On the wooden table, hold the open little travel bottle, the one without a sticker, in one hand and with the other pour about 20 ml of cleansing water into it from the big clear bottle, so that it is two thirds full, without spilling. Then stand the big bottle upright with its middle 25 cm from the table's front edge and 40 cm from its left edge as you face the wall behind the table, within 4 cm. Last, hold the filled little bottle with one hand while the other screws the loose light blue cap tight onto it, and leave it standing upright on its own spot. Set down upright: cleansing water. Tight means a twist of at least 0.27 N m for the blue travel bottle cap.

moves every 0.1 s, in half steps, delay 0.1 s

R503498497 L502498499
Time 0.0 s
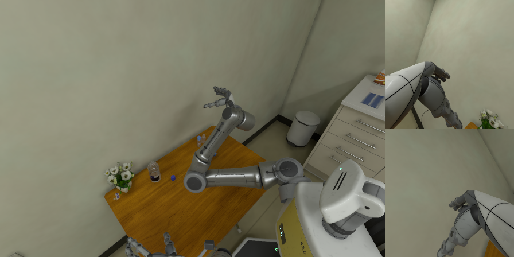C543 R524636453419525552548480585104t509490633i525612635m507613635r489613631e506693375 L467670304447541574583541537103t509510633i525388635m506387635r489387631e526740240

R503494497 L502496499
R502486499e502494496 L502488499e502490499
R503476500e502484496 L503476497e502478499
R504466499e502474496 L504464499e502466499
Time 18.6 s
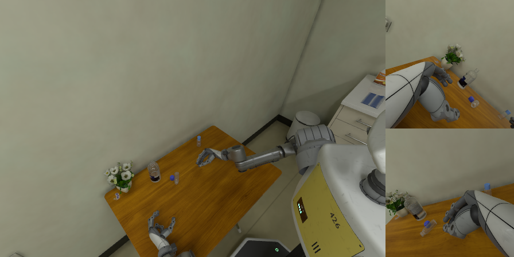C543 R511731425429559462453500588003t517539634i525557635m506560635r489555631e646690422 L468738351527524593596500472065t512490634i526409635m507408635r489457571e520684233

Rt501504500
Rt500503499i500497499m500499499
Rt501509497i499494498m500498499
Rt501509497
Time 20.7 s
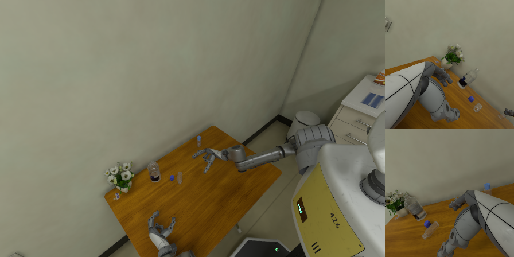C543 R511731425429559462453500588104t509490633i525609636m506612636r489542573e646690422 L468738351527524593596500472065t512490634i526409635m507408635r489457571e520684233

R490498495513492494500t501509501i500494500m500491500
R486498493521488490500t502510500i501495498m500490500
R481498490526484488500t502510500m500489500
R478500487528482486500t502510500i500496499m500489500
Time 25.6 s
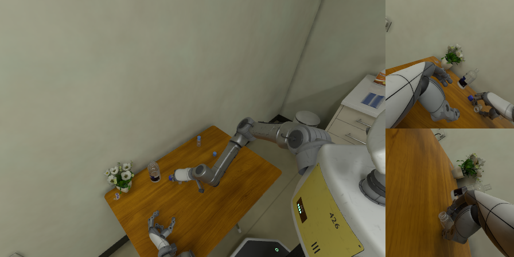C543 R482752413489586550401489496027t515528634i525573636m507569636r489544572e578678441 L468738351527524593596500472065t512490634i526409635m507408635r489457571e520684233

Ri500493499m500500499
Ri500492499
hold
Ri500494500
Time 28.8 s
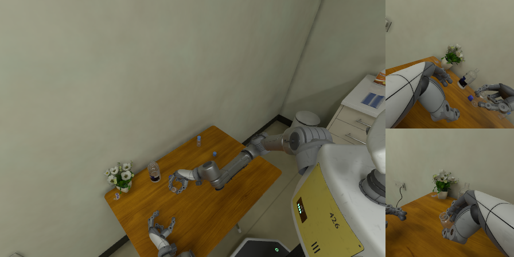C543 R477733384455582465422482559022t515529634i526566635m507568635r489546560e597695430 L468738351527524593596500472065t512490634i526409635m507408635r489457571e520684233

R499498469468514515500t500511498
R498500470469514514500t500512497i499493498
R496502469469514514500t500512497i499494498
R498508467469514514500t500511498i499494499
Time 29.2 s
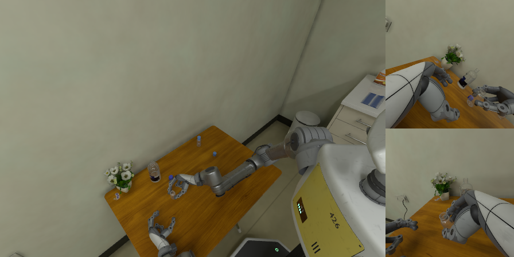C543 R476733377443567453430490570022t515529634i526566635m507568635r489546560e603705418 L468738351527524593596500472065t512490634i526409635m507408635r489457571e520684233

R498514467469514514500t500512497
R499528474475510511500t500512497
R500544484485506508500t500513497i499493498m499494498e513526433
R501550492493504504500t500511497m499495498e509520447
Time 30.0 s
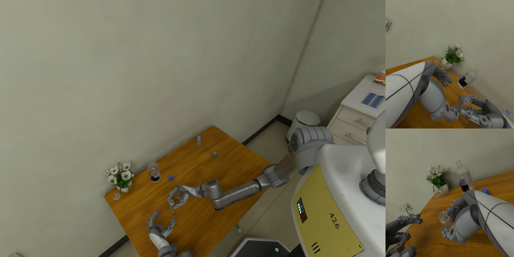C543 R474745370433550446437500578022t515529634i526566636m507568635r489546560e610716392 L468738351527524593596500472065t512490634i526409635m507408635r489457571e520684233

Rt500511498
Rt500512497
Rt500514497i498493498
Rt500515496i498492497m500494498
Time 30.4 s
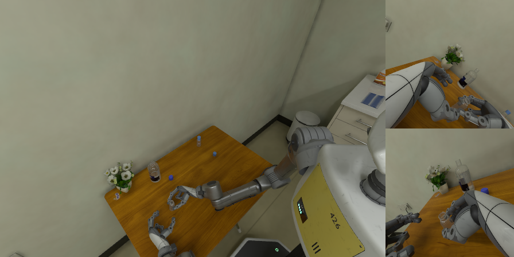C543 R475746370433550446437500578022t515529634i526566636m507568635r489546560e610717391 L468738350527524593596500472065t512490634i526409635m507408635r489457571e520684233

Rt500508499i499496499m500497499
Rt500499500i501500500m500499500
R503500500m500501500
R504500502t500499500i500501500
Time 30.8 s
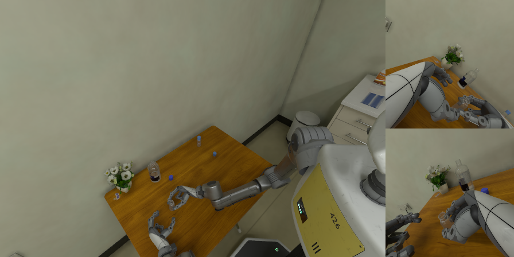C543 R474746370433550446437500578024t515527634i526567636m507568635r489546560e610717391 L468738351527524593596500472065t512490634i526409635m507408635r489457571e520684233

R504498502m500501500
Rt500499500i500502500m500502500
R507492505t499495500i500505500m500505500r500500501
R516486512t499493499i500511499m500509500r500498505
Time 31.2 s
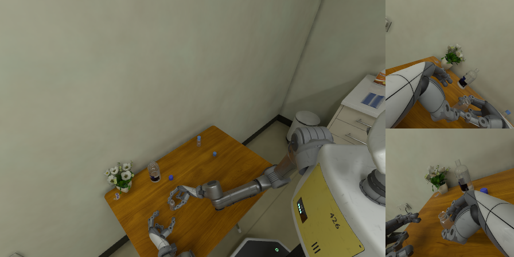C543 R475746371433550446437500578027t515526634i526568636m507570635r489546560e611716392 L468738351527524593596500472065t512490634i526409635m507408635r489457571e520684233

R531474526498502501500t499491499i499513499m500511500r500497507
R544458544498504501500t499491500i499513500m500512501r500497507
R535448562498508501500t498490500i500512500m500511500r500499506e532476555
R508444576498516501500t498490500i500511500m500511500r500500504e508482546
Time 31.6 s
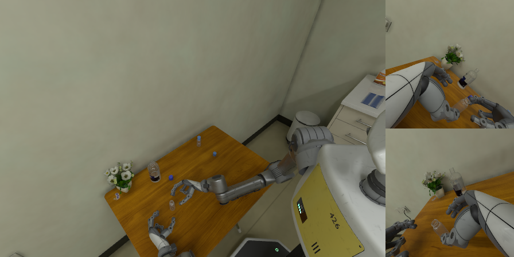C543 R481741377432550447439500579049t513517634i526582635m507582635r489543567e617714397 L468738351527524593596500472065t512490634i526409635m507408635r489457571e520684233

R482448582498522504500t498489500i500511500m500511500e484494522
R465454584498526504500t498489500i500511500m500511500e469502504
R459464586498530504500t498489500i500511500m500511500r500500501e458508491
R459476589498532504500t498489500i500510500m500511500e453512483
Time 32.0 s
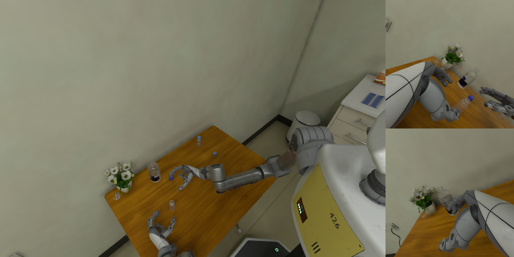C543 R477729397423548458453501588080t511502634i526598636m507598635r489543571e616712404 L468738351527524593596500472065t512490634i526409635m507408635r489457571e520684233

R464490590500532506500t498490499i500508500m500511500e452514475
R467500587500530506500
R475504572500526503500t500499500i500504500
R482504550500518503500
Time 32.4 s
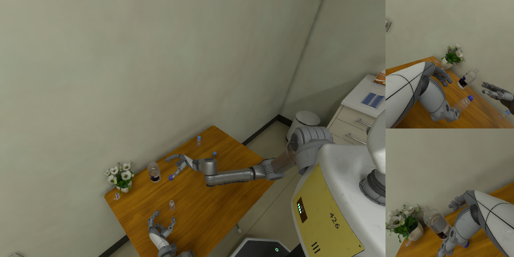C543 R469728417414544475473500596103t509490633i526608636m507610635r489543571e607714400 L468738351527524593596500472065t512490634i526409635m507408635r489457571e520684233

R491500526501512502500
R498500510500506500500
hold
R500498497
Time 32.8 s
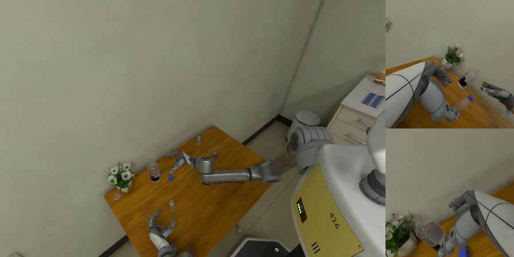C543 R467729423412544481479501598103t509491633i526611636m507610635r489543571e603715397 L468738351527524593596500472065t512490634i526409635m507408635r489457571e520684233

hold
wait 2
Rr500500501
Ri499501500m499501500r500498514
Rt500499500i499502500m499502500r498511541
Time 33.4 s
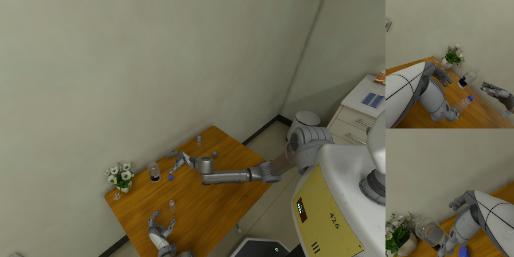C543 R467729422412544481479501598103t509491633i526610636m507610635r489543571e603715397 L468738351527524593596500472065t512490634i526409635m507408635r489457571e520684233

Rt500498500r497542556
Rr498568542
Rr500558517
Rr503526501
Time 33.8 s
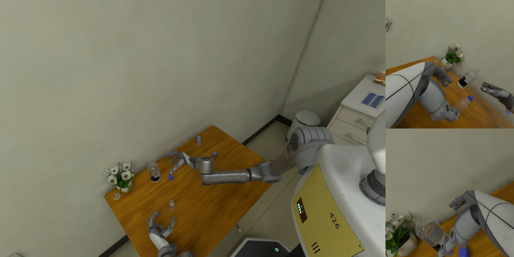C543 R467729422412544481479501598104t509490633i525612635m506612635r486582631e603715397 L468738351527524593596500472065t512490634i526409635m507408635r489457571e520684233

Rr502510498
R500498497t501505501i500496501m500498500r501500499 L503498500t500497500i500502500m500502500
R489502496t501508501i500492501m500495500r500497500 L506506510t501494500i500505500m500505500
R476508494t502511501i500489501m500492500r500491500 L510514521i500505500
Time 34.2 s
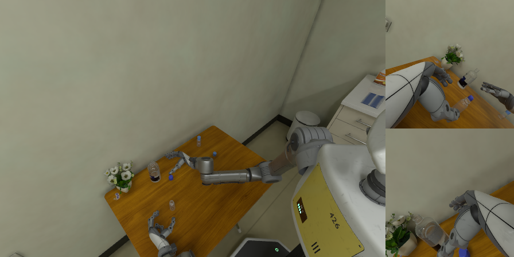C543 R467729422412544481479501598104t509491633i525611635m506612635r489611631e603715397 L468738351527524593596500472065t512490634i526409635m507408635r489457571e520684233

R465514491t501505500i500495500m500490500r500495500e461502489 L512522529t501495500i500505500m500505500
R460518490t501504500i500497500m500495500r500496500e454502487 L513526536t501496500i500505500m500505500
R455518488t500503500i500497500m500495500r500496500e449500481 L514524538t501496500i500504500m500505500
R454518487501500502500t500505500i500498500m500499500e446500478 L513520536t500499500i500501500m500501500
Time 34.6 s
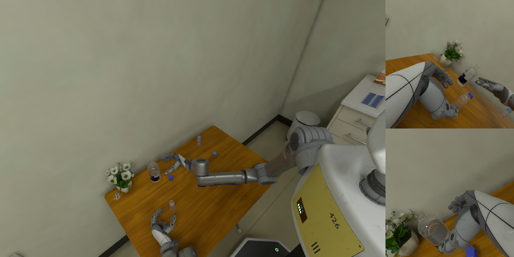C543 R460732421412544481479501598085t510501634i525602636m506602635r489604631e595716395 L470743357527524593596500472051t513483634i526416635m507415635r489457571e521686240

R455518488t500512500i500495500m500497500r500497500 L513516534t500493500i500503500m500503500r501500498
R457518490t500501500i500499500 L513514534t500499500i500501500m500501500r501500500
R464514489t500497500 L511510530t500496500i500503500m500503500
R475510493t499494500 L510506523t500502500i500499500m500499500r500500501
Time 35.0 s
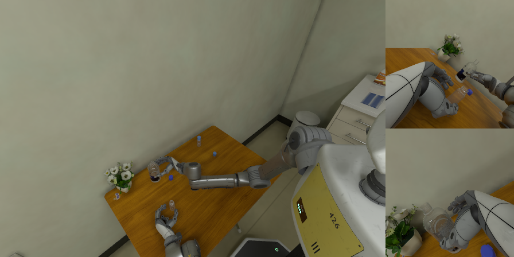C543 R451736419412543481479500598074t512509634i525598636m506599635r489600631e585715390 L472747364527524593596500472044t514479634i526418635m507418635r489457570e523688250

R488504495 L506500513i500499500m500499500
Li500499500m500499500
hold
L503498497
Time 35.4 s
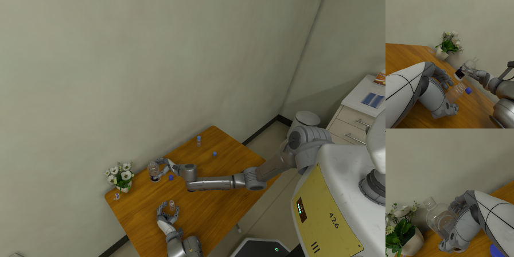C543 R446738418412543481479500598079t511503634i525598636m506599635r489599631e581715388 L473748368527524593596500472045t514480634i526418635m507418635r489457571e524689254

Rt500501500m500498500r500499500 Lt500499500i500501500m500502500
Rt501504500i500497500m500495500r500495500 Lt501496500i500505500m500505500
hold
Rt501504500i500497500m500495500r500495500 Lt501496500i500505500m500505500
Rt500499500i500497500m500495500r500495500 Lt500497500i500505500m500505500
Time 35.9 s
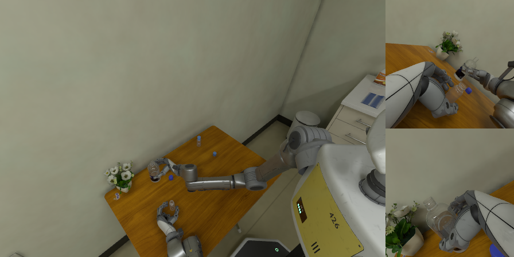C543 R446738418412544481479500598073t511506634i525596636m506594635r489595631e581715388 L473748368527524593596500472038t514477634i526422635m507422635r489457571e524689254

Ri500497500m500495500r500495500 Lt500497500i500505500m500505500
Ri500496500m500495500r500495500 Lt500497500i500505500m500505500
Ri500496500m500495500r500495500 Lt500497500i500505500m500505500
Ri500496500m500495500r500495500 Lt500497500i500505500m500505500
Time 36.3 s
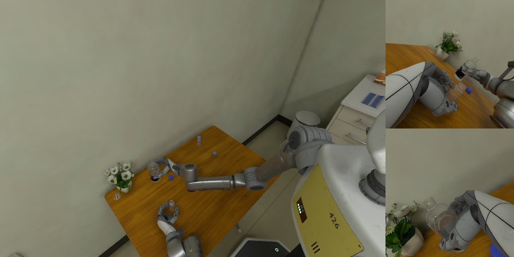C543 R446738418412544481479500598069t511505634i525592636m506589635r489589631e581715388 L473748368527524593596500472029t515474634i526428635m507428635r489457571e524689254

Ri500496500m500495500r500495500 Lt501497500i500505500m500505500
Ri500495500m500495500r500495500 Lt500501500i500505500m500500499
Ri500495500m500495500r500495500 Lt500494499i500502499m500502499
Ri500495500m501500500r500495500 Lt501487497i499503498m499505498r500500497
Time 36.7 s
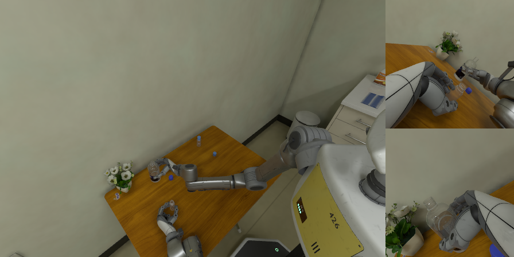C543 R446738418412544481479500598064t511505634i525587636m506583636r489583631e581715388 L473748368527524593596500472025t515474634i526433636m507432636r489457571e524689254

Ri500495500r500495500 Lt502482496i499505498m499507498
Ri500494500r500495500 Lt501484496m499507497r500500497
Ri500494500r500499500 Lt501485496i499508498m500508497r500500497
Ri500494500 Lt501485497m500509497r500500497
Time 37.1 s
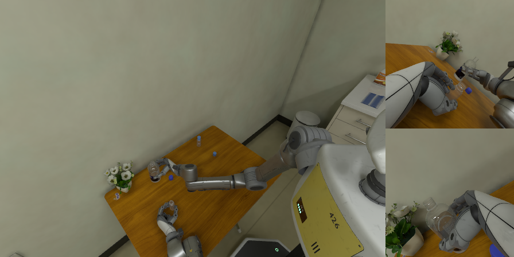C543 R446738418412544481479500598061t511505634i525581636m507582636r489578632e581715388 L473748368527524593596500472023t515471634i526432635m506432635r489457569e524689254

Rt500502500i500498500m499499500r500499500 Lt501485497r500500497
Rt501516500i499493498m499495499r500497499 Lt501485496r500499497
Rt502529498i499486496m500492498r500496499 Lt501484496m500508497r500499497
R503494497t503538495i498481494m500490497r500494499 L503496497t501484496r500499497
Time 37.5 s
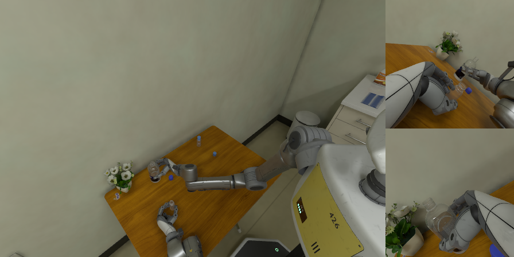C543 R446738418412544481479500598058t511505634i525578636m506581635r489577632e581715388 L473748368527524593596500472022t515472634i526433635m507433635r489456564e524689254

R507480499t502536495m500492498r500495499 L503488497t501484496
R513460499502500499500t503537494i498479494m500489497r500494499 L503480497t501484496r500499498
R524438495504500499500t502537494e522496531 L503470497t501484496
R541424486510502499500t502537494e532498528 L504462499t501484496r499498499
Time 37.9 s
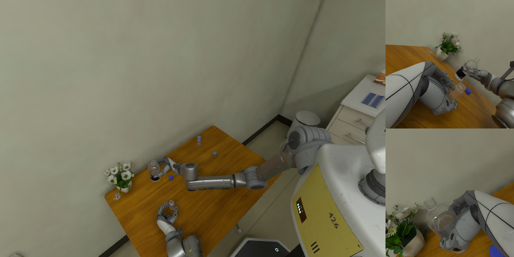C543 R447735418412544482480500598055t512507634i525577635m506580635r489577632e582715389 L473747368527524593596500472022t515471634i526433635m507433635r489455561e524690252

R560432469520504496500t502537494i498479494 L504456499t501484496
R576448450530504495500t502537494 L506452500t501484496
R579466442536506495500t502537494e560516469 L507450502t501484496e564556497
R578476440536506495500t502537494 L506452498t501484496e567556510
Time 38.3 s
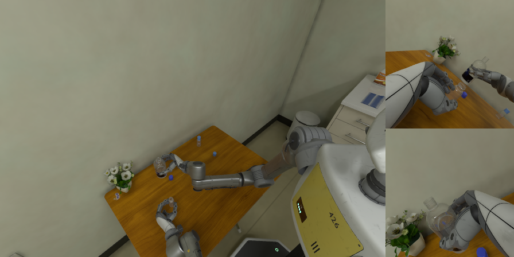C543 R459722413413549490482487597055t512507634i525577635m507579635r489577632e593716391 L473739369527525593596500472022t515471634i526433635m507433635r489453560e529694247

R569480445536504495500t502537494 L502454496t501484496e550536512
R559482452536504495500t502537494 L502454499t501484496e530522511
R542484460534504494500t502537494 L502456499t501484496e521514508
R531486468532502494500t502537494 L502456499t501484496e517510507
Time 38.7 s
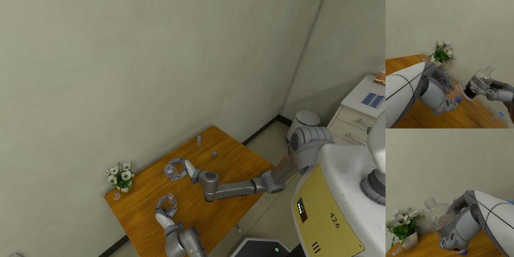C543 R474718402415553507485462591055t511507634i525577635m507579635r489577632e605718385 L473729368527525593596500472022t515471634i526433635m507433635r488453560e541704249

R522486473527500495500t502537494m499490498 L503458497t501484496e512506505
R517486477526500496500t502537494 L504462499t501484496
R511486480526500496500t502537494 L503470500t501484496
R508486482524500495500t502537494 L502478499t501484496
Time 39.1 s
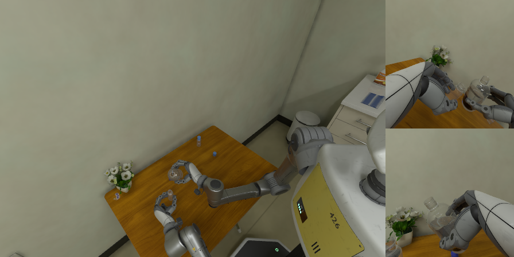C543 R478716398418554519484447583055t511507634i525577635m506579635r489577632e608719383 L473722368527525593596500472022t515471634i526433635m507433635r488453560e545706250

R505486485524500495500t502537494r500494498 Lt501484496
R502486487524500495500t502537494 L503494497t501484496i499507498
R499486487524500495500t502538494 Lt501484496
R499486487524500495500t502538494r500495499 Lt501484496
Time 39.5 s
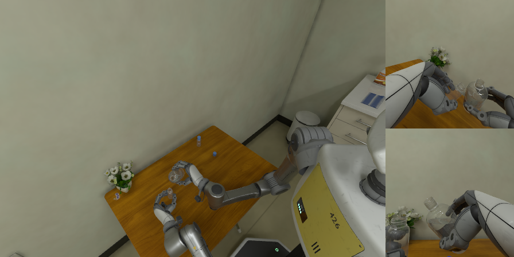C543 R480714395420553529482433572055t511507634i525576635m506579635r489577631e608718384 L473718368527525593596500472022t515471634i526433635m507433635r488453560e545706250

R501488489524500495500t502538493 Lt501484496
R501488489526500493500t501538493 Lt501484496
R499486487524498495500t501538493 Lt501484495
R498486489523498496500t501538494 Lt501484495
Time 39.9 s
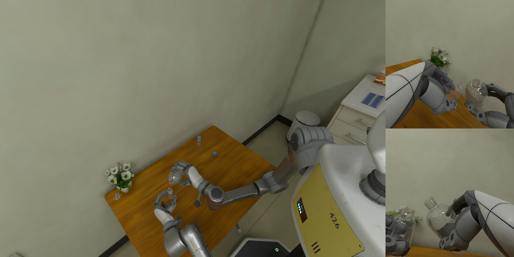C543 R479711393423549540478420556055t511507634i525576635m506579635r489577631e606718386 L473718368527524593596500472022t515471634i526433635m507433635r488453560e545706250

R501490492520500496500t501538494 Lt501484496
R502492493514500495500t501538494 Lt501484496
R502494496507500499500t501538494 Lt501484496
Rt503540493i498477494m500487497 Lt501484496
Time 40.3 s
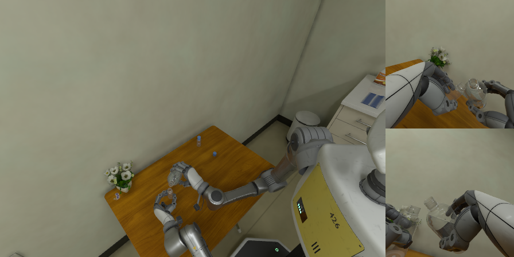C543 R479709392424546547475414544055t511507634i525576635m506579635r489577631e605718387 L473718368527524593596500472022t515471634i526433635m507433635r488453560e545706250

Rt503540493 Lt501484496
Rt504541493 Lt501484496m499508496
Rt504541493i498476493m500487496 Lt501484496
Rt504541493 Lt501484496
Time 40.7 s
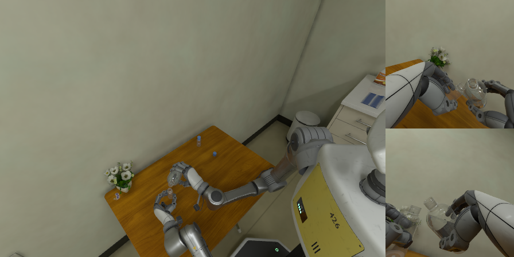C543 R479709392424545547475413543054t511507634i525576636m506578636r489576631e605718388 L473718368527524593596500472022t515471634i526433635m507433635r488453560e545706250

Rt504542493 Lt501484496
Rt504542492 Lt501484496
Rt504542492 Lt501484496
R502496496t504542492 Lt501484496
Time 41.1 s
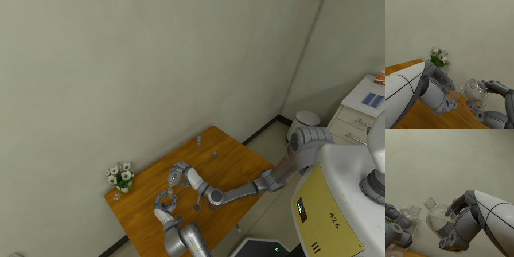C543 R479709392424545547475413544054t511506634i526575636m507578636r489576631e605718388 L473718368527524593596500472022t515472634i526433635m507433635r488453560e545706250

Rt504542492 Lt501484496
Rt504542492 Lt501484496
Rt504542492m500487496 Lt501484496
Rt504542492 Lt501484496
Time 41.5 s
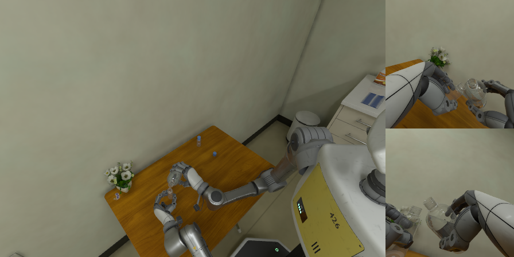C543 R479709391424545547475413544054t511506634i526575636m507578636r489576631e605718387 L473718368527524593596500472022t515472634i526433635m507433635r488453560e545706250

Rt504542492 Lt501484496
Rt504542492 Lt501484496
Rt504542492 Lt501484496
Rt504542492 Lt501484496
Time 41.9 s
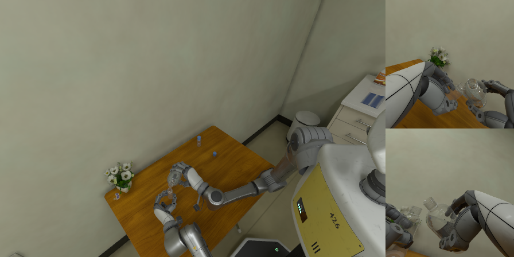C543 R479709391424545547475413544054t511506634i526575636m507578636r489576631e605718387 L473718368527524593596500472022t515472634i526433635m507433635r488453560e545706250

Rt504542492 Lt501484496
Rt504542492 Lt501484496m500508497
Rt504542492 Lt501484496
Rt504542492 Lt501484496
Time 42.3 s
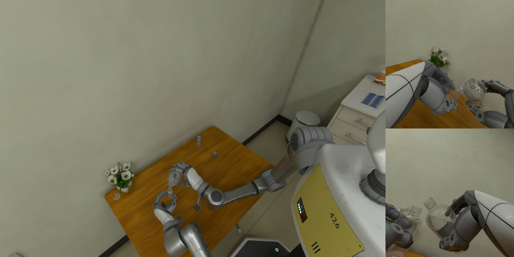C543 R479709391424545547475413544054t511506634i526575636m507578636r489576631e605718387 L473718368527524593596500472022t515472634i526433635m507433635r488453560e545706250

R502494499504500499500t504542492 Lt501484496
R502492499509500498500t504542492 Lt501484496
R502490496511500498500t504542492 Lt501484496
R500490494513498497500t504542492 Lt501484496
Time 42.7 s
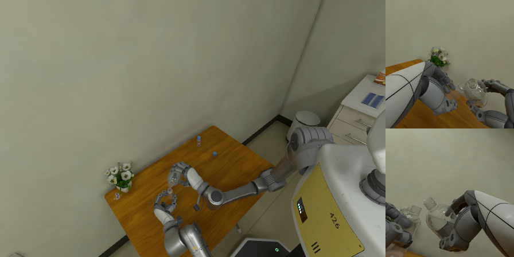C543 R479709392425545548475412541054t511506634i526575636m507578636r489576631e605718388 L473718368527524593596500472022t515472634i526433635m507433635r488453560e545706250

R499490496514498495500t504542492 Lt501484496
R499490496514500498500t504542492 Lt501484496
R500490494511500498500t504542492 Lt501484496
R502492496509500498500t504542492 Lt501484496
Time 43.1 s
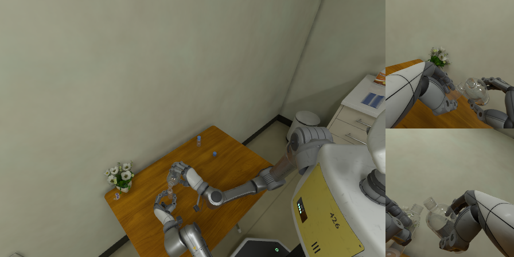C543 R478707391425541552472409532054t511506634i526575636m507578636r489576631e604717390 L473718368527524593596500472022t515472634i526433635m507433635r488453560e545706250

Rt504542492 Lt501484496
R502496499503500500500t504542492 Lt501484496
Rt504542492 Lt501484496
Rt504542492 Lt501484496
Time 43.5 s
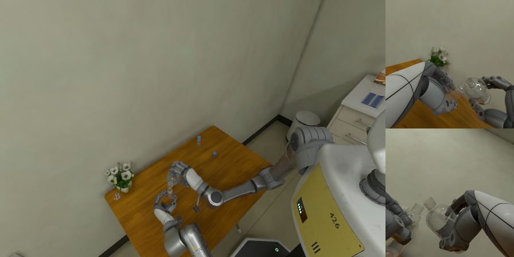C543 R478706391426540554471408528054t511506634i526575636m507578636r489576631e603717390 L473718368527524593596500472022t515472634i526433635m507433635r488453560e545706250

Rt504542492 Lt501484496
Rt504542492 Lt501484496
Rt504542492 Lt501484496
Rt504542492 Lt501484496
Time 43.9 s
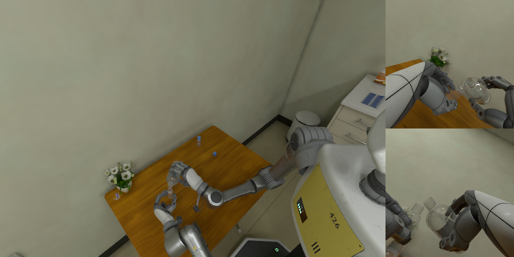C543 R478706391426540554471408528054t511506634i526575636m507578636r489576631e603717390 L473718368527524593596500472022t515472634i526433635m507433635r488453560e545706250

Rt504542492 Lt501484496
Rt504542492 Lt501484496
R503496497503500500500t504542492 Lt501484496
R503494497504500499500t504542492 Lt501484496
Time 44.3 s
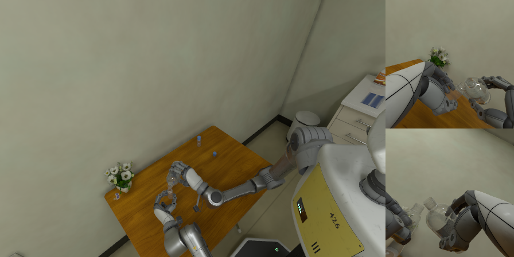C543 R478706391426540554471408528054t511506634i526575636m507578636r489576631e603717390 L473718368527524593596500472022t515472634i526433635m507433635r488453560e545706250

Rt504542492 Lt501484496
R502496496503500500500t504542492 Lt501484496
R502496496t504542492 Lt501484496
Rt504542492 Lt501484496
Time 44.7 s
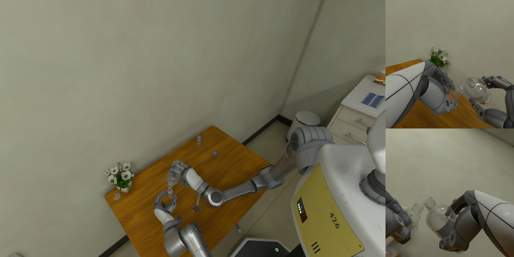C543 R478706391426539555471408526054t511506634i526575636m507578636r489576631e603717391 L473718368527524593596500472022t515472634i526433635m507433635r488453560e545706250

Rt504542492 Lt501484496
Rt504542492 Lt501484496
Rt504542492 Lt501484496
Rt504542492 Lt501484496
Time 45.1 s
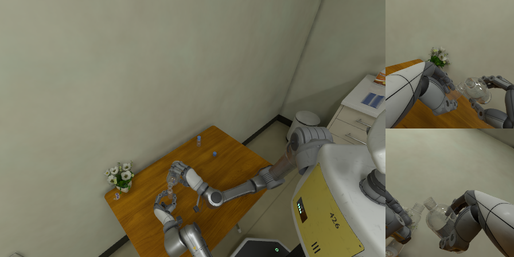C543 R478706391426539555471408526054t511506634i526575636m507578636r489576631e603717391 L473718368527524593596500472022t515472634i526433635m507433635r488453560e545706250

Rt504542492 Lt501484496
Rt504542492 Lt501484496
Rt504542492 Lt501484496
R503496500t504542492 Lt501484496
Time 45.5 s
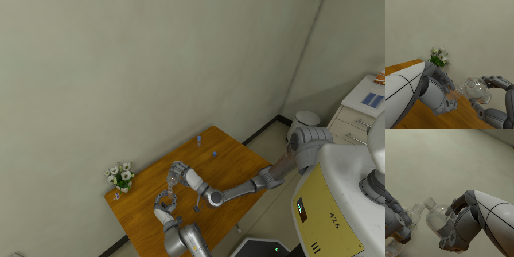C543 R478706391426539555471408526054t511506634i526575636m507578636r489576631e603717391 L473718368527524593596500472022t515472634i526433635m507433635r488453560e545706250

R503494500502500499500t504542492 Lt501484496
Rt504542492 Lt501484496
R502494499503500500500t504542492 Lt501484496
Rt504542492 Lt501484496
